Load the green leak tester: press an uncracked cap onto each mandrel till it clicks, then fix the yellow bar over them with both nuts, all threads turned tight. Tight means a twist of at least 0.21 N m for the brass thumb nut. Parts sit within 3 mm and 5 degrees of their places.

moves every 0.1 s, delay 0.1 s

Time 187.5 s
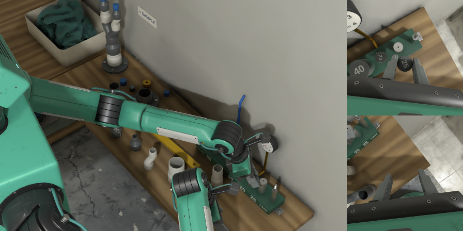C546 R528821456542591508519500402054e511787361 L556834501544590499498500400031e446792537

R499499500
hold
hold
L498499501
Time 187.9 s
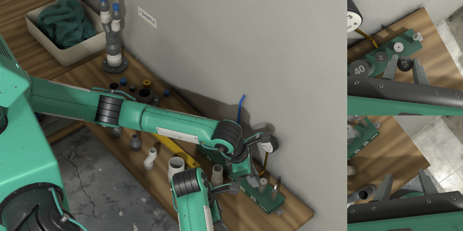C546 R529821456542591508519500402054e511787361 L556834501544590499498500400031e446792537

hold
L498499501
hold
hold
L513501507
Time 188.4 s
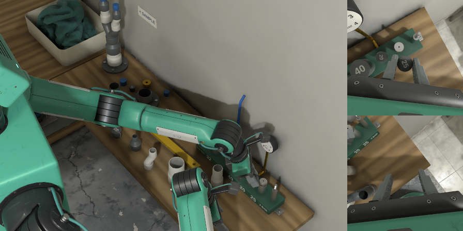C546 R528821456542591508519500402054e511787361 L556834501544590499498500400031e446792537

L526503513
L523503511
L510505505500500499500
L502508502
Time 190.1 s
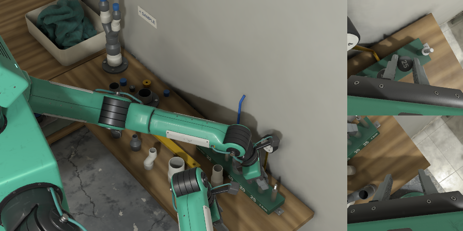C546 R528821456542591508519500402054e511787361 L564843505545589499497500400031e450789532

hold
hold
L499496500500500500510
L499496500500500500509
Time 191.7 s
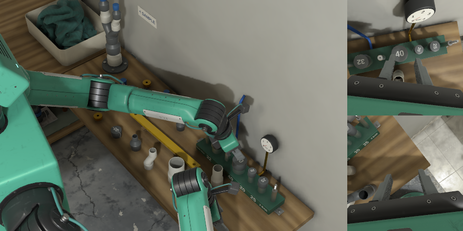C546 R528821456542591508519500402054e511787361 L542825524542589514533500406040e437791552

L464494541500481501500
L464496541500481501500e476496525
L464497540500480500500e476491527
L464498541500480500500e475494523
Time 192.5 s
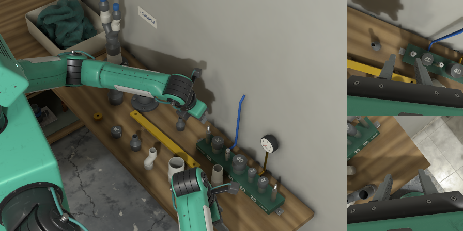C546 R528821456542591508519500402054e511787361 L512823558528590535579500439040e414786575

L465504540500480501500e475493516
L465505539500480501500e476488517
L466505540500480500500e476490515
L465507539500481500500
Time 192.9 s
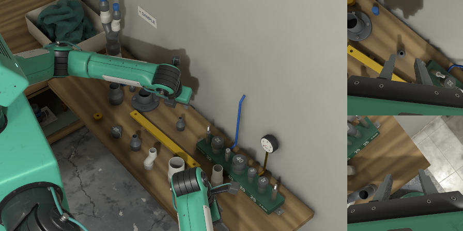C546 R528821456542591508519500402054e511787361 L498825575516590541593500464040e403782582

L465507539500481501500
L466508539499481501500
L466510538499481500500
L467511538500481500500
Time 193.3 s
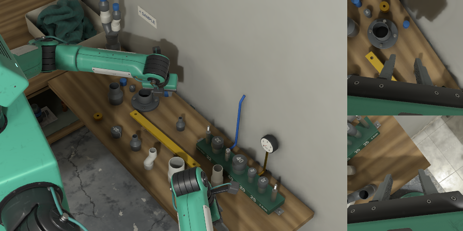C546 R528821456542591508519500402054e511787361 L483828592504590543600500491040e392781586

L466512538501480500500
L467513536500481500500
L468515536500481500500
L469518535500480501500
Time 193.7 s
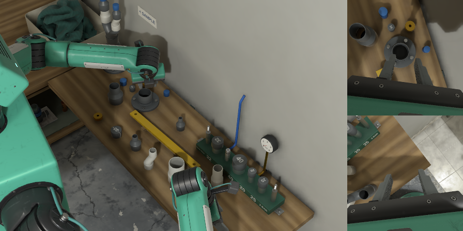C546 R528821456542591508519500402054e511787361 L469834608492590543598500520040e382780588

L473520531500481501500
L478521525500484500500
L485518518500488500500
L492511508500493500500
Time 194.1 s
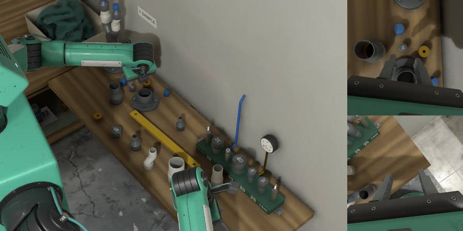C546 R528821457542591508519500402054e511787361 L458843621480590539590500545040e378781588

hold
hold
L500498499
hold
hold
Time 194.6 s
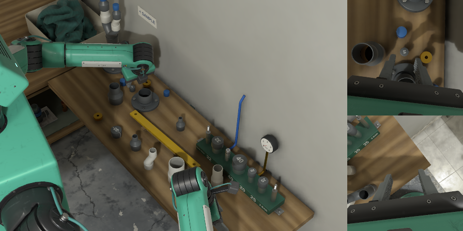C546 R528821457542591508519500402054e511787361 L457845622479590538588500548040e378781587

hold
L500498498
hold
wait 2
L494515506
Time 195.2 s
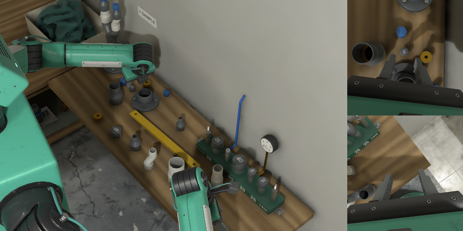C546 R528821457542591508519500402054e511787361 L457845622479590538588500548040e378781587

L490529513
L490528512
L494518507
L497508502
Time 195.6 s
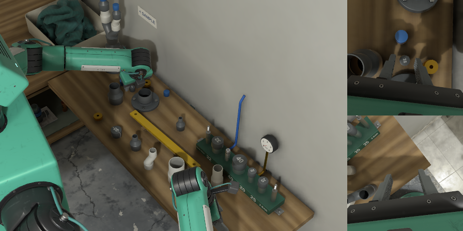C546 R528821457542591508519500402054e511787361 L454855626479590538588500548040e377783586

L499501500
hold
L500498500501500500460
hold
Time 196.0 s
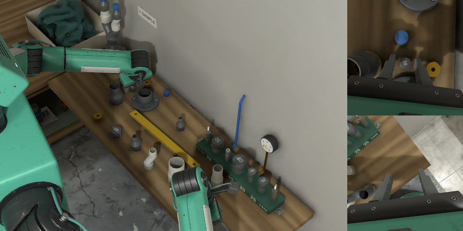C546 R528821457542591508519500402054e511787361 L454856627479590538588500548038e377784586

hold
hold
L499499499
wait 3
L500484498
L502469496500501500500
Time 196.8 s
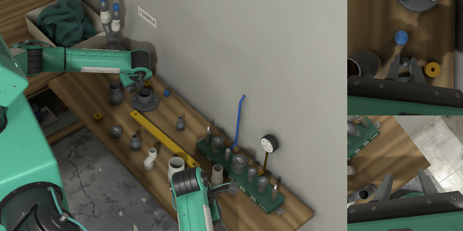C546 R528821457542591508519500402054e511787361 L454856627479590539588500548022e377784586

L508457490500507500500
L513454483500514500500
L520457476500517500500
L526462469500517500500
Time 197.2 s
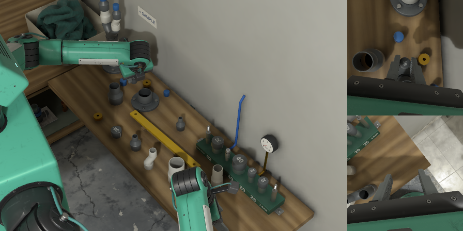C546 R528821457542591508519500402054e511787361 L457841623483590541592500539022e375779589

L530471463500517500500
L532477461500517500500
L534482459500517500500
L534485458500517500500
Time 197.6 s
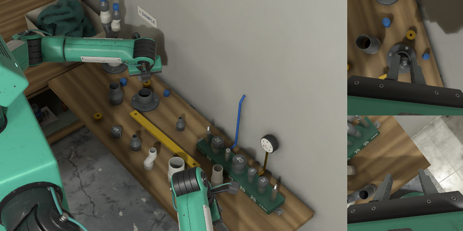C546 R528821457542591508519500402054e511787361 L470828609494590544599500514022e380777589

L535488457500518500500
L535491457500517500500
L535493456500517500500
L535494456500518499500
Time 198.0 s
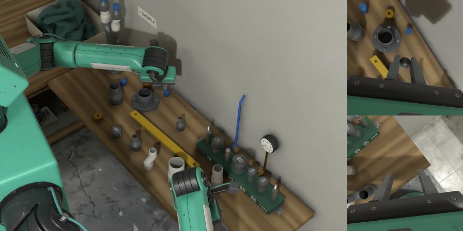C546 R528821457542591508519500402054e511787361 L485823591504590544599500489022e392780587

L535496457500518499500
L535497456500517500500
L535499456500517500500
L535499456500517499500
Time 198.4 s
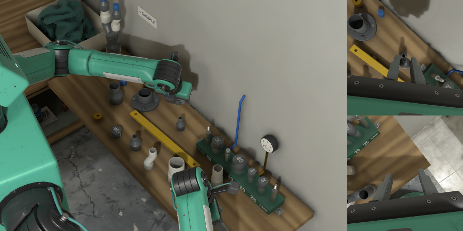C546 R528821456542591508519500402054e511787361 L500822573516590541593500464022e405782581

L535501455500517499500
L534501456500517500500
L534504456500517500500
L534506456500517499500
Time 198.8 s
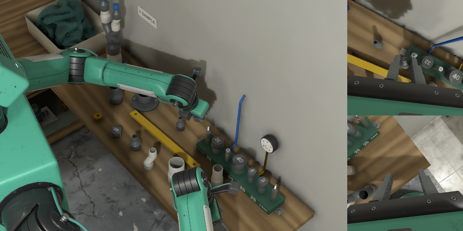C546 R528821456542591508519500402054e511787361 L516823554525590536581501442022e419783574

L533510457500518499500
L531515459499517500500
L524522469499514500500
L516525479500511499500
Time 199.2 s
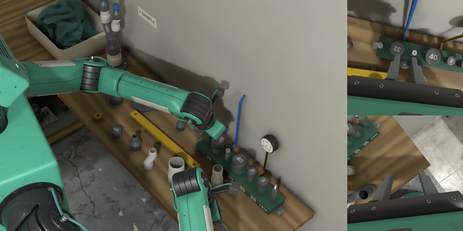C546 R528821456542591508519500402054e511787361 L531827536533590528564500423022e431784565

L507518490500507499500
hold
hold
hold
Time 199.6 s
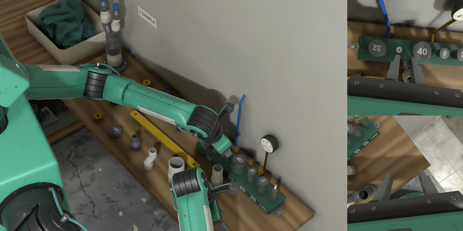C546 R528821456542591508519500402054e511787361 L535835530537590524555500417022e433786561

hold
hold
L498499501
hold
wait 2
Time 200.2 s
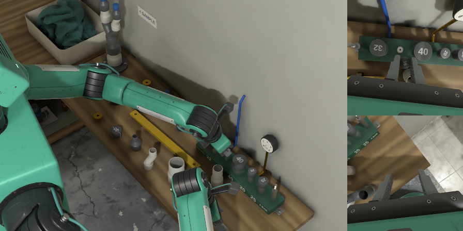C546 R528821456542591508519500402054e511787361 L535835531537590524555500417022e433786561

L505502511
L510504521
L509505518
L504506508
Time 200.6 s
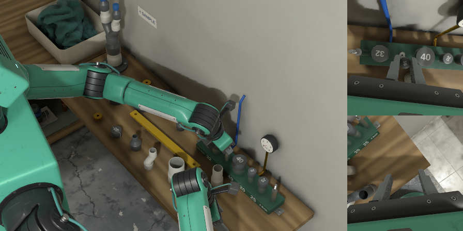C546 R528821456542591508519500402054e511787361 L537836535536590524555500417022e433785561

L500509502
L499512500
L499514500
L499515501
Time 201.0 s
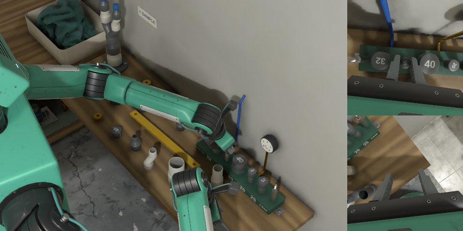C546 R528821456542591508519500402054e511787361 L539840537537590524555500417022e433786561

L499514500
L498517500
L498514501
L498509501
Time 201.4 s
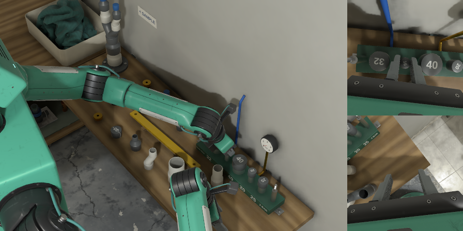C546 R528820456542590508519500402054e511787361 L539842537538589525555500417022e433787560

hold
L498508500
hold
hold
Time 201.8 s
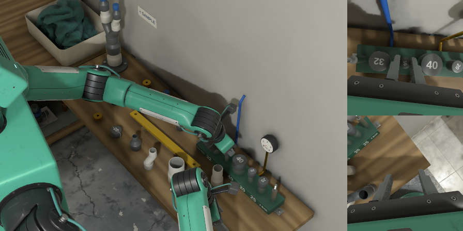C546 R528821456542591508519500402054e511787361 L539842537538589525555500417022e433787560

L498503500
L498498500
L498497500
hold
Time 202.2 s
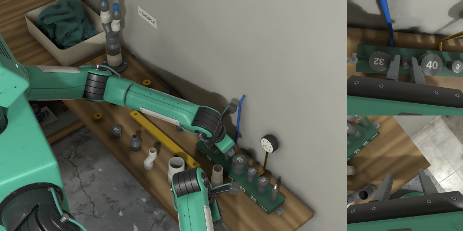C546 R529821456542591508519500402054e511787361 L539842537537590525555500417022e433787560

hold
L499497500500500500510
L499497500500500500509
hold
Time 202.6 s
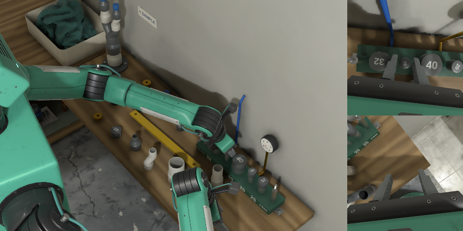C546 R528820456542591508519500402054e511787361 L539842537537590525555500417032e433787560

hold
L497497500
L495493498
L494490497500504500500
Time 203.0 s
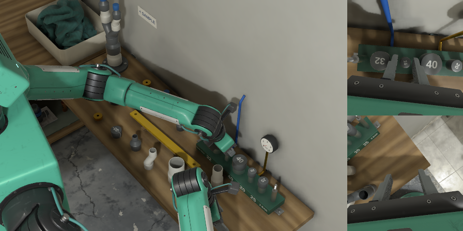C546 R528821456542591508519500402054e511787361 L538841537537590524555500417031e433787560

L492489497500511500500
L489489498500516500500
L486489499500518500500
L484490500500519500513
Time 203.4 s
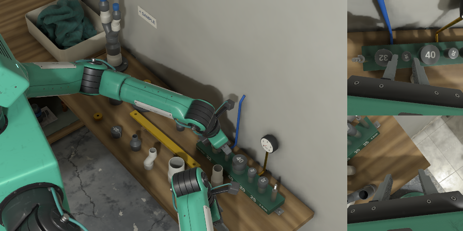C546 R528821456542591508519500402054e511787361 L535837536540590518540500409031e430785565

L482492501500518500500
L480495502500518500500
L479497503500518500500
L478498504500518500500e480490518
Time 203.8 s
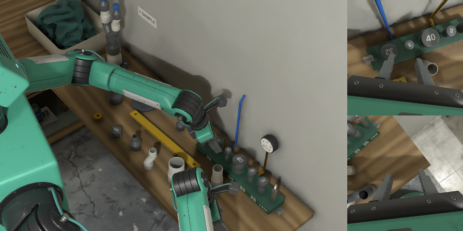C546 R528821456542591508519500402054e511787361 L527834536543590507514500401044e422782573

L478499504500518500500
L479499504500519500500
L479500504500519501500
L479500505500518500500
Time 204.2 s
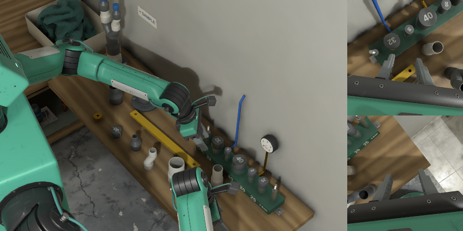C546 R528821456542591508519500402054e511787361 L518834538543590495487501401044e412778580

L480501505499518500500
L479501505499518500500
L479501505500518500500
L479501504500518500500
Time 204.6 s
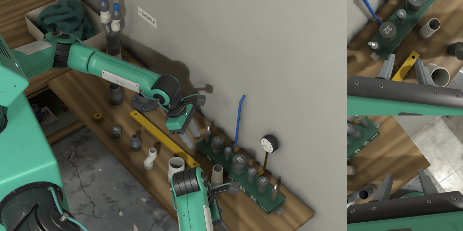C546 R528821456542591508519500402054e511787361 L510834540540590483462500408044e404775586

L480501504500518500500
L483500503500518500500
L485500502501518500500
L486499501500517500500
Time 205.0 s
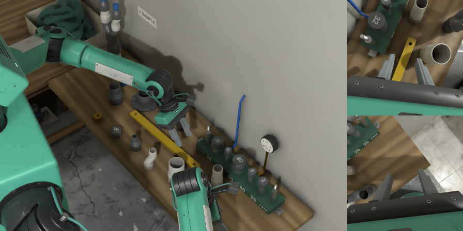C546 R528821456542591508519500402054e511787361 L502835542535590473439500421044e398772589

L487499502500514501500
L491498502500509500500
L496499500500504500500
hold
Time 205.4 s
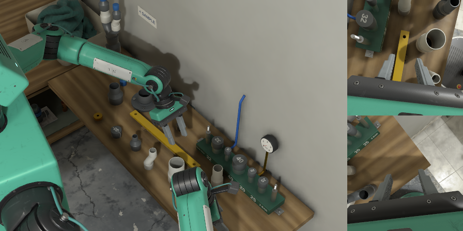C546 R528821456542591508519500402054e511787361 L498835543529590468426500433044e395771590

hold
hold
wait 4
L491504510
L483510521
